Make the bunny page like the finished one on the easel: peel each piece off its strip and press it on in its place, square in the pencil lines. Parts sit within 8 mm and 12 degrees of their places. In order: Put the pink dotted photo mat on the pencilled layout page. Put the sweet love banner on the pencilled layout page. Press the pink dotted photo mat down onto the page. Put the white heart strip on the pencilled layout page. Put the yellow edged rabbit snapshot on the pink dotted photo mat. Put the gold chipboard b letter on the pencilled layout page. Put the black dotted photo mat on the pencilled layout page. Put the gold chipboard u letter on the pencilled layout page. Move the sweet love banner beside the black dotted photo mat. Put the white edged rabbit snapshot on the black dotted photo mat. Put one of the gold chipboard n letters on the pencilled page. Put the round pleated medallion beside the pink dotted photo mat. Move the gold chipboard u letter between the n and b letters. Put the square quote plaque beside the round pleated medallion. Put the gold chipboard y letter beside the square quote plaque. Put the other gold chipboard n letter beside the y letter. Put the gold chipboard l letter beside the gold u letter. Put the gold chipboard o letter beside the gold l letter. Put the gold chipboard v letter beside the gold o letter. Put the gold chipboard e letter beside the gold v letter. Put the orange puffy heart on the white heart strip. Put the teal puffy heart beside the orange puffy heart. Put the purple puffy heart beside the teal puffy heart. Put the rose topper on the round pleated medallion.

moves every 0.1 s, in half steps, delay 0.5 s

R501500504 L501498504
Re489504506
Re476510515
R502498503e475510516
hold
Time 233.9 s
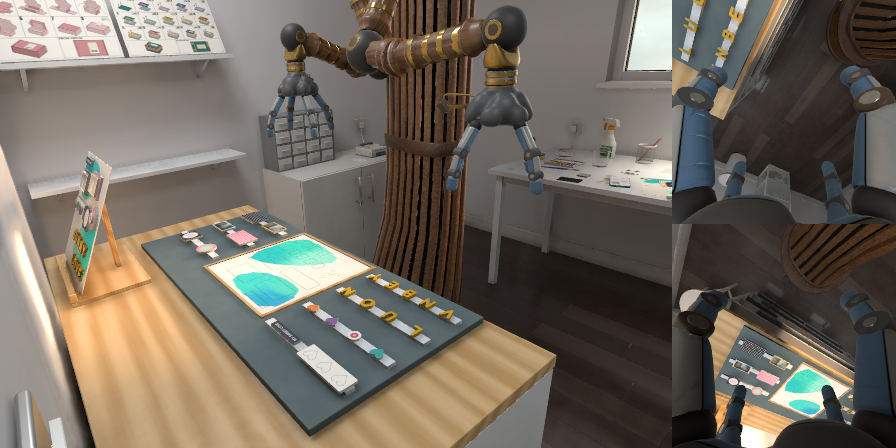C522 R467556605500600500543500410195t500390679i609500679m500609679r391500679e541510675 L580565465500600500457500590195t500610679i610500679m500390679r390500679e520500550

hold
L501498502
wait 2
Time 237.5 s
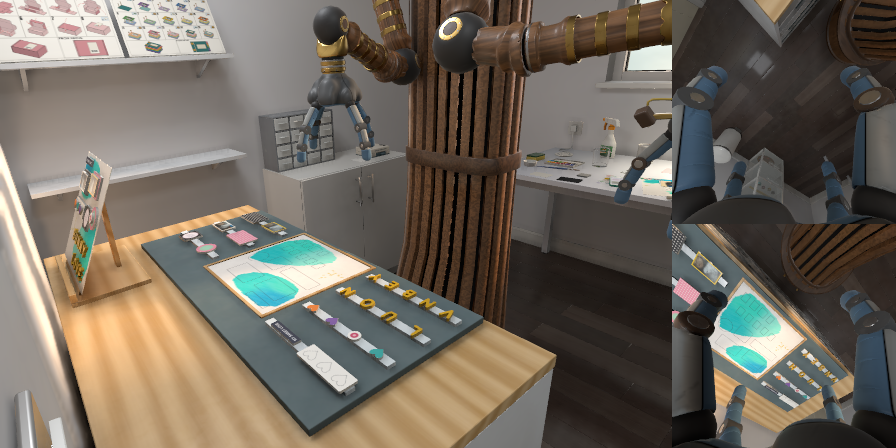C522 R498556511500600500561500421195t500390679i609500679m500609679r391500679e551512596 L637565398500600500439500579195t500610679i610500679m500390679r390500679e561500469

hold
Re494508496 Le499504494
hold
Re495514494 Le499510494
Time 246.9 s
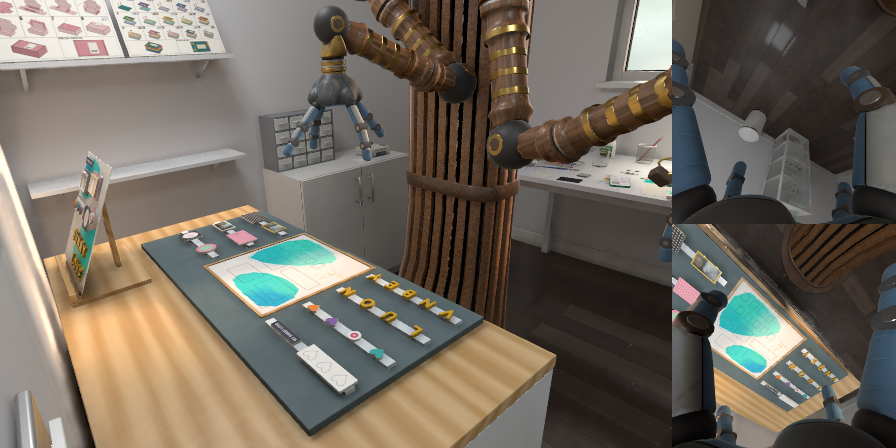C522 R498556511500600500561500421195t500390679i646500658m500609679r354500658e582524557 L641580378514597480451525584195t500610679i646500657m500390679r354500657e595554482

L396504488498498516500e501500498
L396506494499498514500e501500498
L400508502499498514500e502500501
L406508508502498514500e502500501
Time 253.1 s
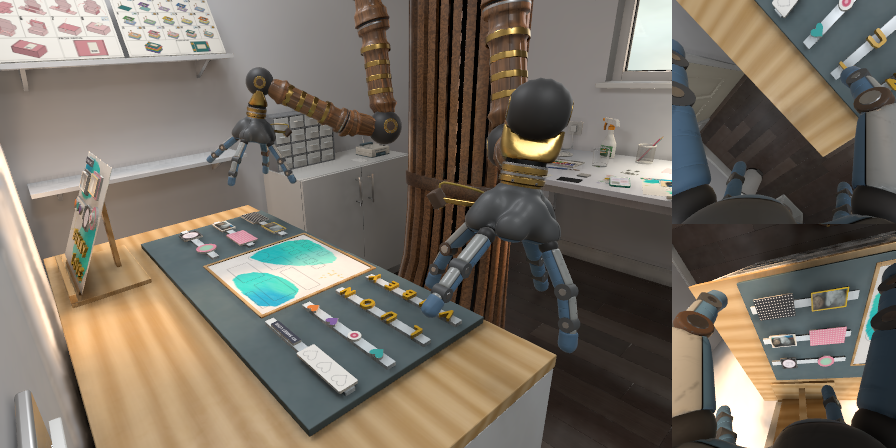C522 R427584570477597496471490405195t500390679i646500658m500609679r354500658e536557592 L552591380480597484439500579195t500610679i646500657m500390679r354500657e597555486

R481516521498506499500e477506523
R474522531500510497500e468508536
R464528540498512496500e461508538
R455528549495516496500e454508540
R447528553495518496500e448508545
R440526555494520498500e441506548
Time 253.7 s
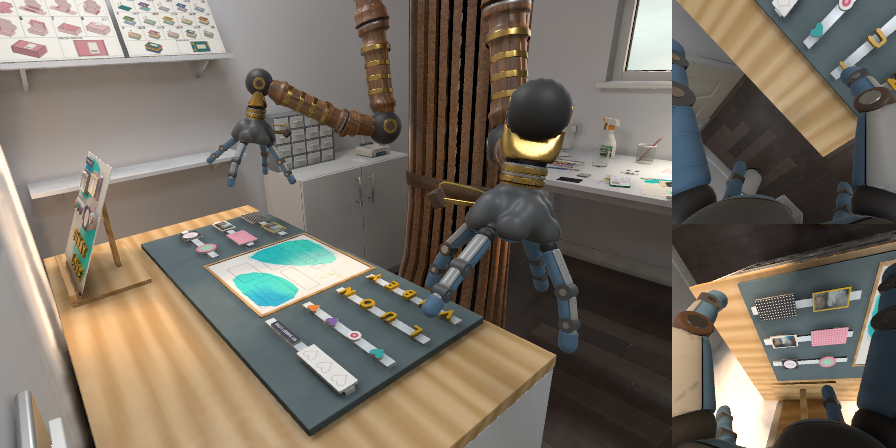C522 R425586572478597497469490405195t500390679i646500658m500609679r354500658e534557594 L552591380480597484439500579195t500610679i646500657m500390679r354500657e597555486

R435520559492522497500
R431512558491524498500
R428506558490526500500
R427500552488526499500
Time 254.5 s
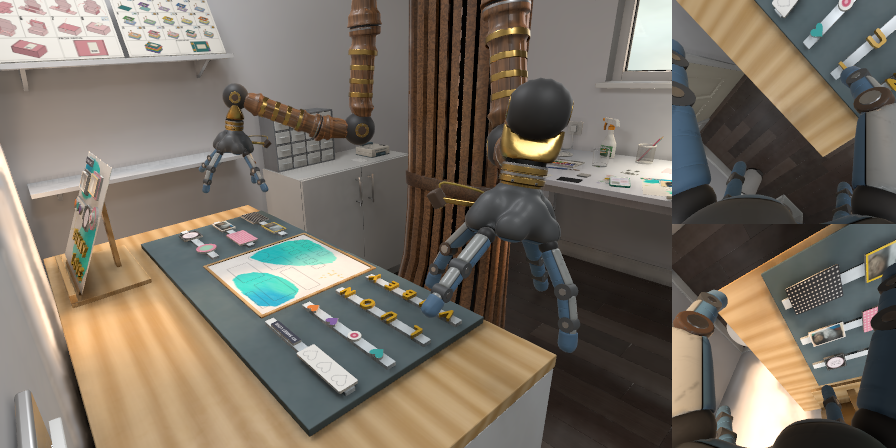C522 R402596592482598495444486419195t500390679i646500658m500609679r354500658e511559613 L552591380480597484439500579195t500610679i646500657m500390679r354500657e597555486

R460484520490514500500
R472488514492510501500
R484492508e486494499
R495494504499502502500
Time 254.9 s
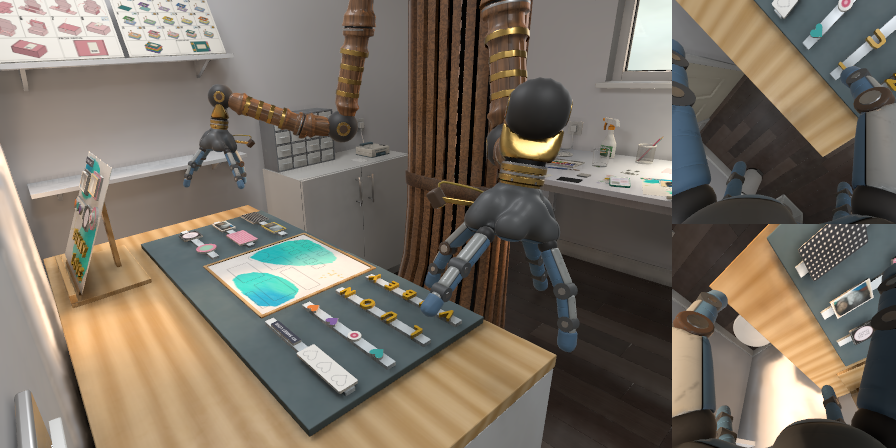C522 R385594602481597488429478433195t500390679i646500658m500609679r354500658e497556619 L552591380480597484439500579195t500610679i646500657m500390679r354500657e597555486

hold
hold
hold
hold
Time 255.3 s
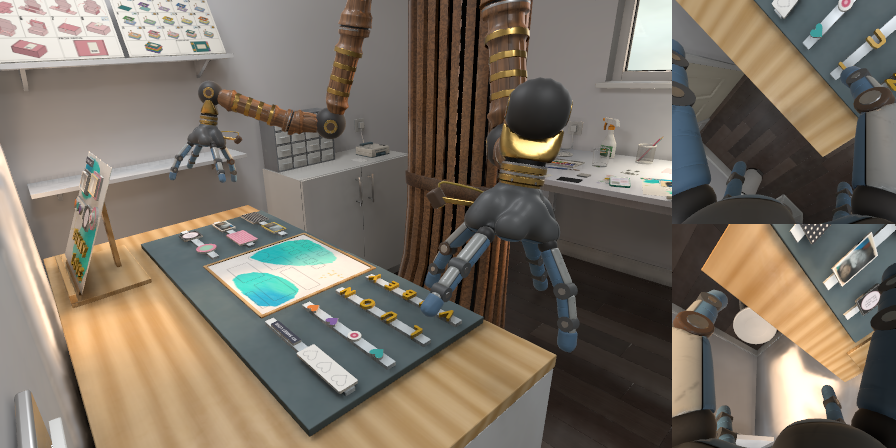C522 R378592605480597484424475441195t500390679i646500658m500609679r354500658e491555622 L552591380480597484439501579195t500610679i646500657m500390679r354500657e597555486

hold
hold
hold
R511498486504500495500t500505500m500496500 L502460501502486507500t500495500m500505500
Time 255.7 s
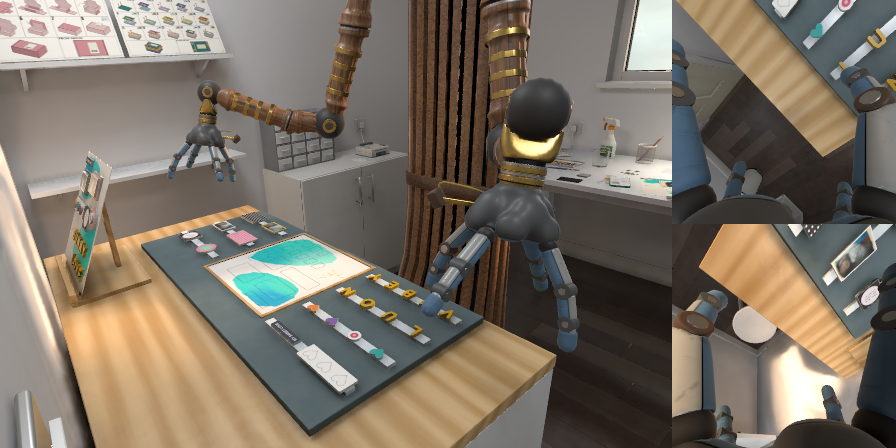C522 R378592605480597484424474441195t500390679i646500658m500609679r354500658e491554621 L552591380480597484439500579195t500610679i646500657m500390679r354500657e597555486

R522498469509500489500t500510500m500490500 L502420501505472514500t500490500m500510500
R534498446511500486500t500512500m500489500 L500398503503468515500t500488500m500512500
R545498428511500486500t500510500m500489500 L499392504503468515500t500490500m500511500
R550498422511500486500t500507500m500489500 L495388506503468515500t500493500m500511500e505488461
R547498425510500487500t500505500m500489500 L494390505503470515500t500495500m500511500e506486456
R539498439509500489500t500505500m500489500 L492410507503476512500t500495500m500511500
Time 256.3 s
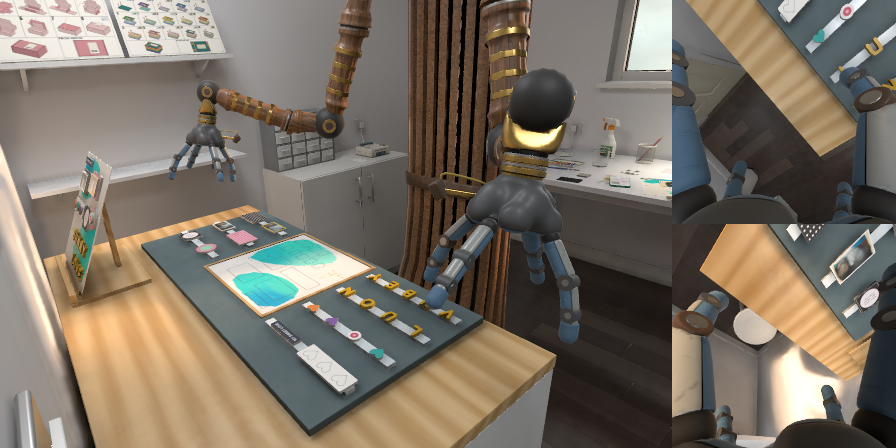C522 R380591602483598487423479440189t500396679i646500658m500604679r354500658e490554620 L552583380477596483431496572189t500604679i646500657m500396679r354500657e597554484

R530500455506498492500t500506500m500489500 L490430507504482511500t500494500m500511500
R526500462503498492500t500507500m500489500 L490440507504484508500t500493500m500511500e513486467
R525500464503500492500t500508500m500489500 L490442507502486507500t500492500m500511500e540480460
R525498464t500508500m500489500 L488446509501492506500t500492500m500512500e561474453
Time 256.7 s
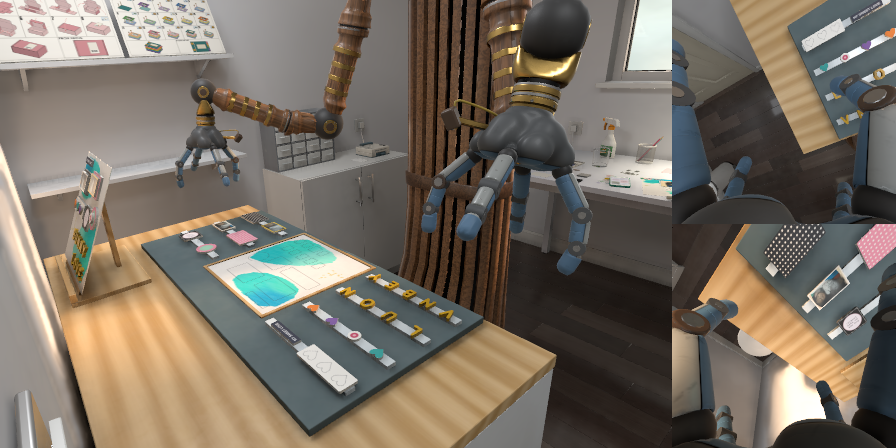C522 R390591586493600495421492439163t500407679i646500658m500590679r354500658e489554616 L551559380471593478417487553163t500593679i646500657m500410679r354500657e597552478

R525498464t500508500m500489500 L487450510t500492500m500512500e563470450
R526498467t500508500m500488500 L486452512t500492500m500512500e557464448
R526500467t500508500m500488500 L483450512t500492500m500512500e549460446
R531500453t500508500m500488500 L463442522t500492500m500512500e540454438
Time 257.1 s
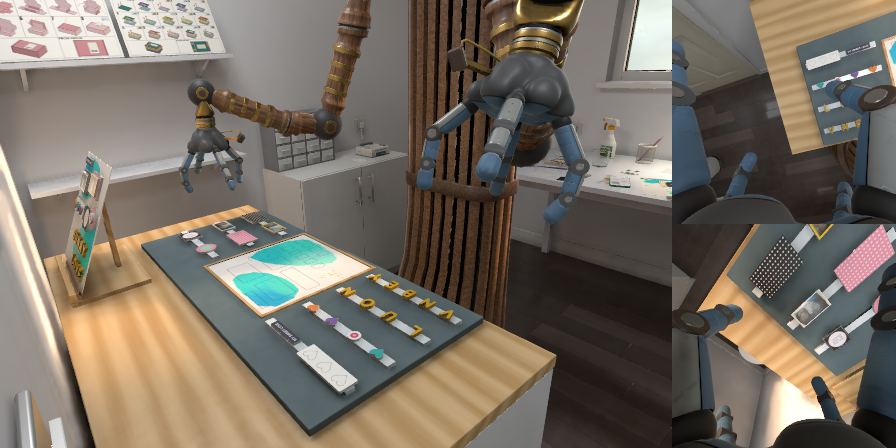C522 R396591576499600500421499439141t500416679i646500658m500577679r354500658e488554614 L548545381468592476411480542141t500584679i646500657m500423679r354500657e601549471

R541500436t500510500m500487500 L439434534t500490500m500512500e530444425
R549500426t500511500m500487500 L419450544t500489500m500513500e520444427
R549504426t500512500m500494500 L405476551t500488500m500513500e511446436
R548512428t500512500m500495500 L400492555t500488500m500513500e505446441
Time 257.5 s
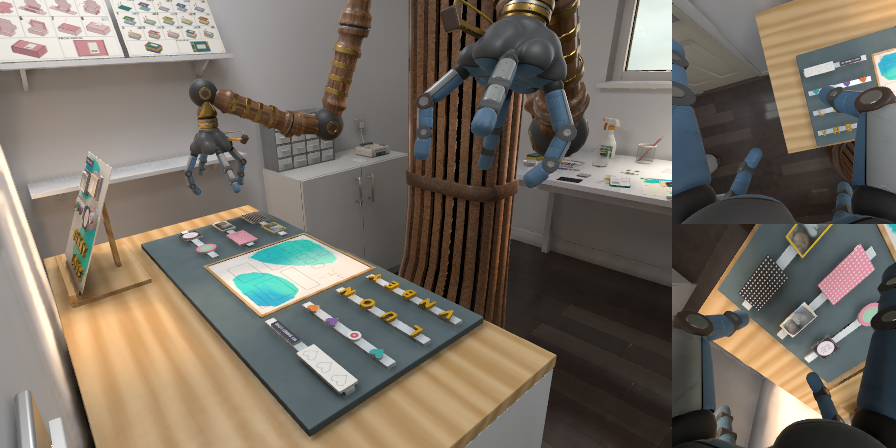C522 R402591567499600500421500439114t500427679i646500658m500561679r354500658e490555612 L544533384468591475411480540113t500573679i646500657m500439679r354500657e613542461

R547524432t500513500 L399496556t500487500m500513500e497438438
R542544442t500502499m500496499 L399496556t500487500m500513500e479442439
R534560453t500502499i496500503m500495499r504500503 L399496556t500487500m500506500e448462453
R522568469t500505500i500500499m500499500r500500499 L398498558t500487499m500506499e426480468
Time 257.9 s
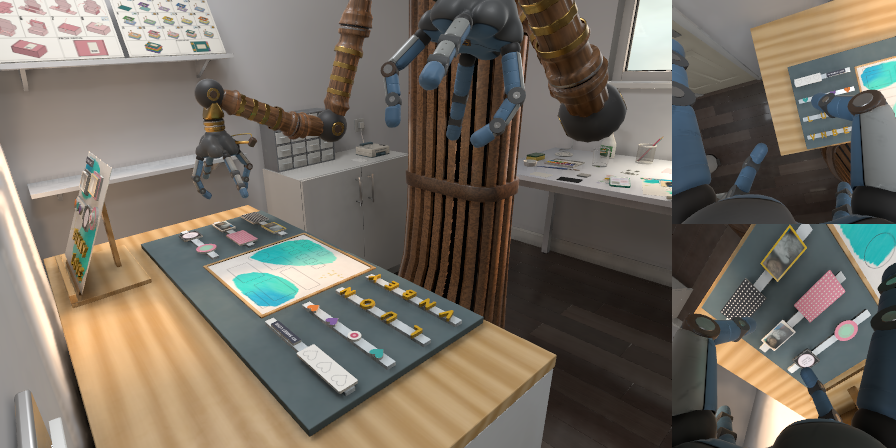C522 R411592553499600500421500439090t500439679i646500658m500549679r354500658e493555608 L528525391468592475411480540088t500561679i646500657m500453679r354500657e619531446

R513570483t500505499i499500501m500497499r501500501 L398498558t500487499e416488478
R506554495i497500503r503500503 L399496556t500499499i499500501m500504498r501500501e411488482
R502532501t500501500i502500499m500502500r498500499 L399496556t500500499i495500504m500506498r505500504e408484485
R500512503t500501501 L402496556t500497500i500500501m500501500r500500501e409482488
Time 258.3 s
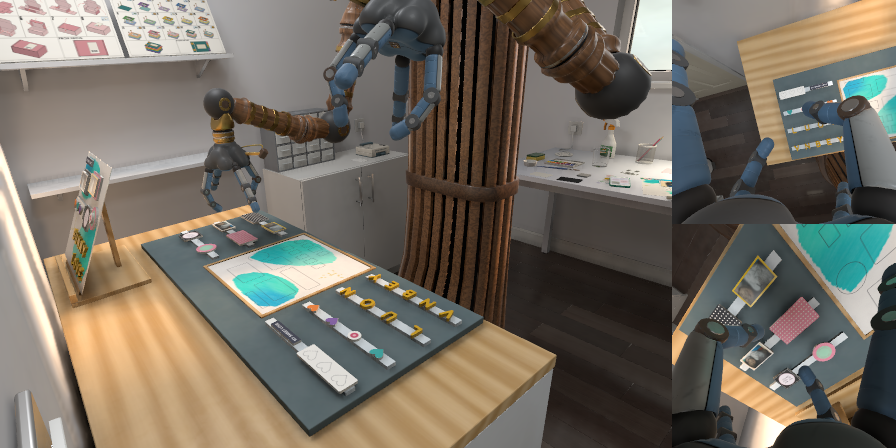C522 R420601539500600501421500439078t500447679i645500659m500545679r355500659e496556606 L507525403468592475411480540058t500545679i646500657m500467679r354500657e614519433

L403498554t500497501i501500499m500499501r499500499e408480492
L403498554t500497501e402488506
L402496556499500502500
L402498556t500498499i498500502m500503499r502500502
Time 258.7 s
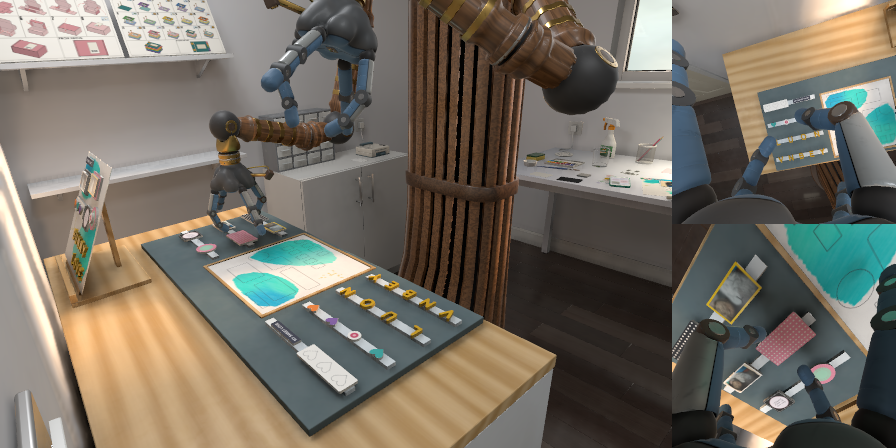C522 R422613536500600500421500439072t500453678i644500659m500544678r356500659e499557605 L482525416468592476411480540045t500537678i644500659m500472677r356500659e595516429

L400498555t500499500i501500500m500499500r499500500e407478512
L402498556t500498499i500500501m500502499r500500501e409472513
L403496554t500498499i496500503m500502499r503500503e411470517
L404498553e412470523
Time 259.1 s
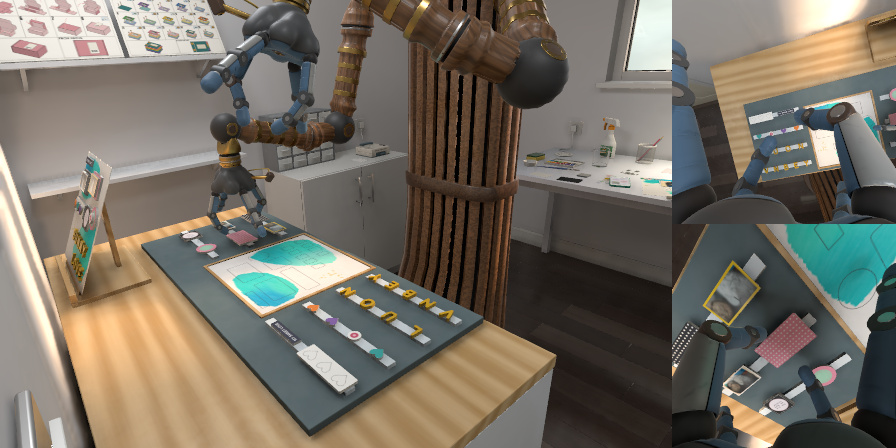C522 R422613536500600500421500439073t500453679i646500657m500546679r354500657e499557605 L463525425468592476411480540042t500533679i645500658m500471679r355500658e574513429

L404498553t500499500i494500505r505500504e413468529
L403498554i494500505r503500503e413468534
L401496553i494500505r502500502e414464537
L404498553r503500502
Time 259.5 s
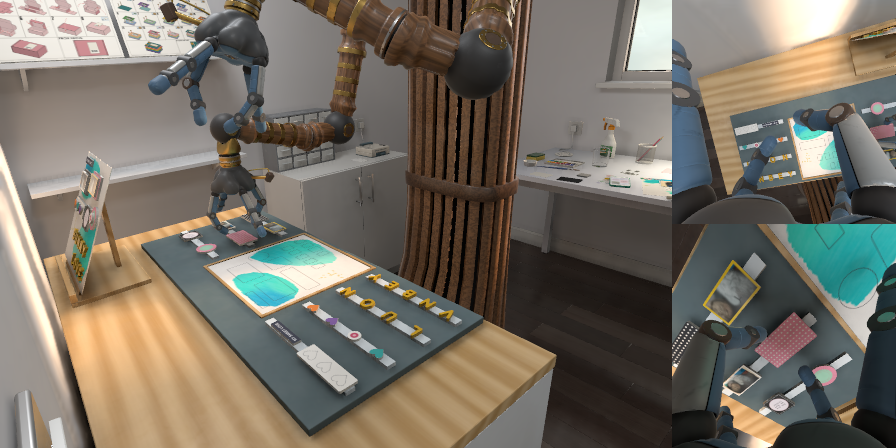C522 R422613536500600500421500439073t500453679i646500657m500546679r354500657e499557605 L438525438469592476411480540038t500531678i643500660m500473678r356500660e554507432

L403496551m500501500r501500501
L403496551
L404498553t500501500i511500491m500497501r490500491
L405496551t500500501m500496502
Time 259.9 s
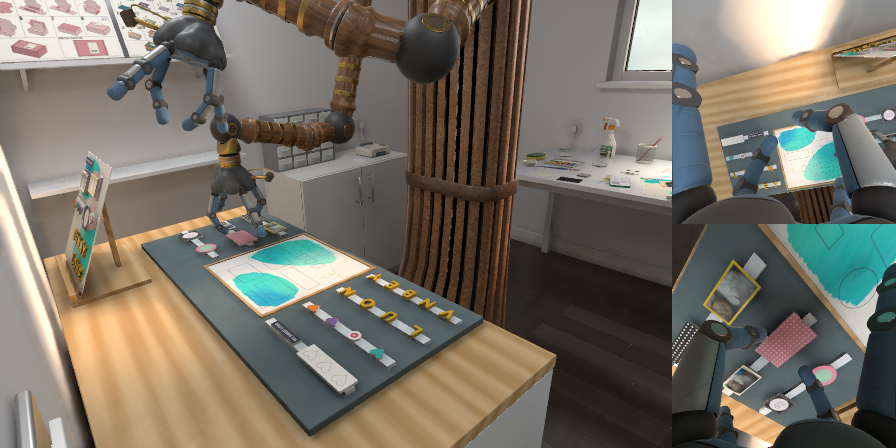C522 R422613536500600500421500439073t500453679i646500657m500546679r354500657e500557605 L419525448469592476411480540037t500530678i637500665m500473677r359500662e534499439

L407496549r495500496e422460582
L416496544r495500496e432464582
L432498536r495500496e446464570
L461498521e468474541
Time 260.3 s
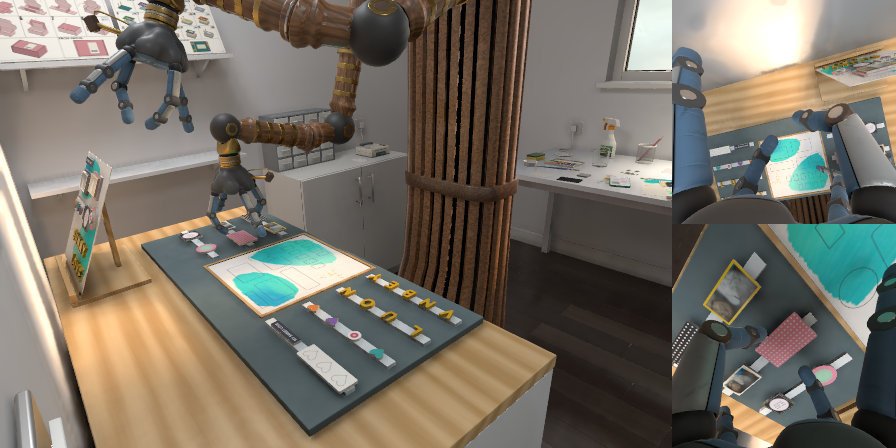C522 R421613536500600500421500439073t500453679i646500657m500546679r354500657e500557605 L394525461469592476411481540038t500530678i640500663m500473678r360500663e516491452

R503498500 L489496504
hold
hold
hold
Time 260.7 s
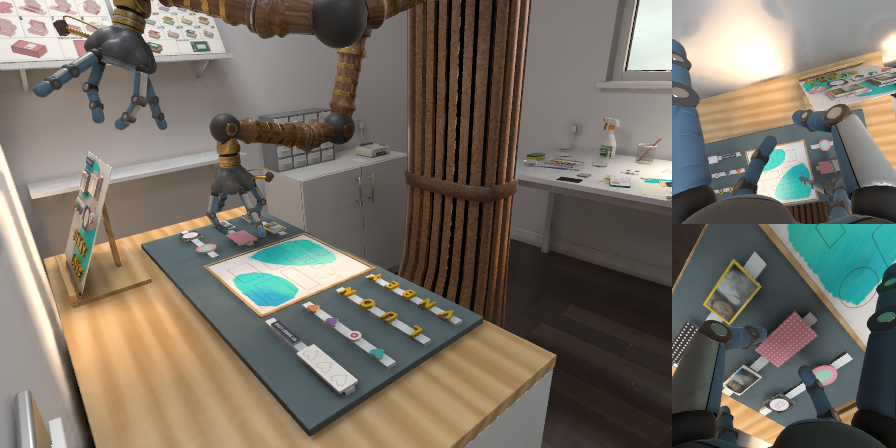C522 R421613537500600500421500439073t500453679i646500657m500546679r354500657e500557605 L378525470469592476411481540040t500530679i646500658m500470679r356500659e501482469

hold
hold
hold
L507498498
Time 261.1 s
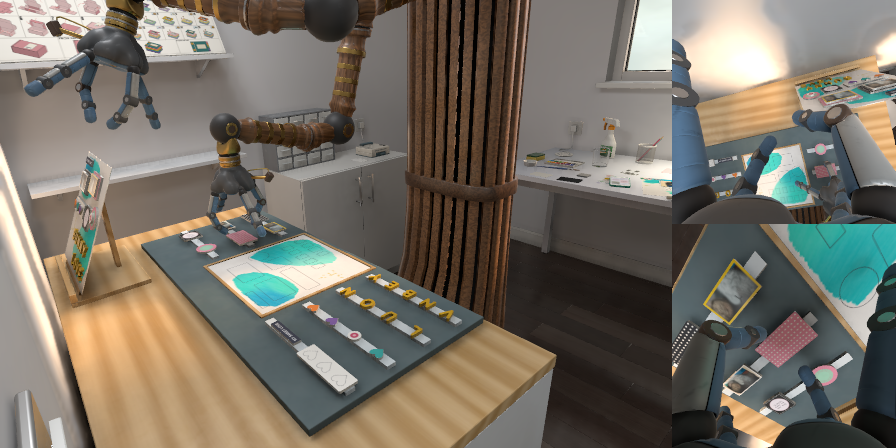C522 R422613536500600500421500439073t500453679i646500657m500546679r354500657e500557605 L376525470468591475411480540040t500530679i646500658m500470679r354500658e500481470

R504498498 L508498496
hold
hold
L504498498
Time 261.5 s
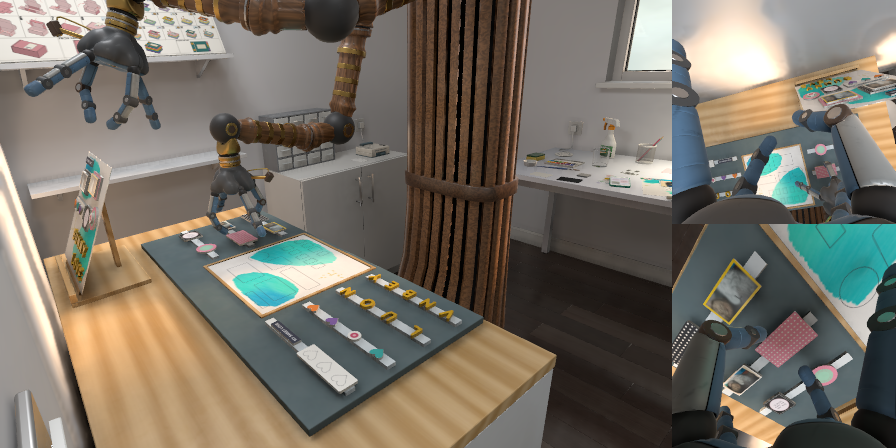C522 R421613537500600500421500439073t500453679i646500657m500546679r354500657e500557605 L376525471468591475411480541040t500530679i646500658m500470679r354500658e500481470

hold
L508498496500504500500t500496500m500503500
L521498489498518496500t500497499i499500501m500505498r502500502
L541498476498530493500t500499500i500500499m500501500r500500499
